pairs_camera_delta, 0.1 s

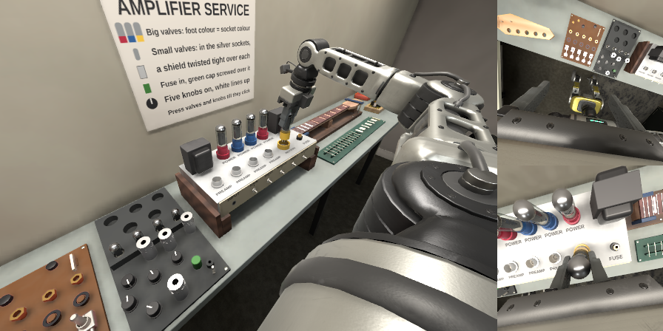R 126 -148 634, -17 64 75, 74 -41 53, 32. L -351 -77 -32, 0 79 62, 67 -46 59, 110. Base. Head -48 38. Camera 497, 0 -79 -61

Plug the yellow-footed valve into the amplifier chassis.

R: position x=+0 y=+7 z=+6 rotation rx=+0.0 ry=-0.3 rz=+0.4 grip=-30 | L: position x=+0 y=+0 z=+0 | base forward=+0 left=+0 turn_left=+0.0
